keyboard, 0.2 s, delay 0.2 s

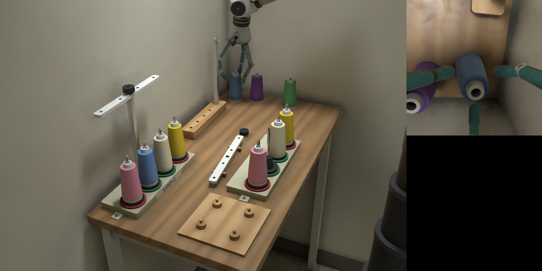R 95 625 1516, -8 99 11, -60 -14 79, 60, tips 0 -36 200, 32 18 200, -32 18 199. Base. Camera 714, -2 50 87, 100 4 0

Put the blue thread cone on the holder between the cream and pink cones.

> f1 x35 thumb 0 6 0 index -5 -4 0 middle 5 -3 0
